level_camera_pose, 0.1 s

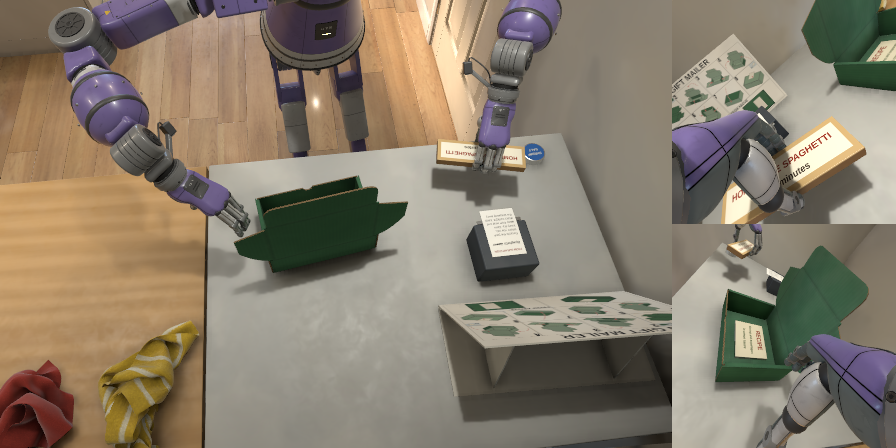R -250 878 474, -1 100 0, 94 1 -33, 96, tips 15 -12 123, 21 106 124, 4 106 125, -12 107 121. L 323 910 645, -1 100 0, 14 0 99, 55, tips 16 -11 124, 21 -80 125, 4 -81 125, -13 -81 121. Base. Camera 1030, -1 89 46, 100 1 0
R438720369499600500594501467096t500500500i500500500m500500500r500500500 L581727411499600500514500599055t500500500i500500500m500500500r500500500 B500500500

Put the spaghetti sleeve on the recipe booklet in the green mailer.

L570726407499600500510500600040t501477497i500513498m500507499r500502501
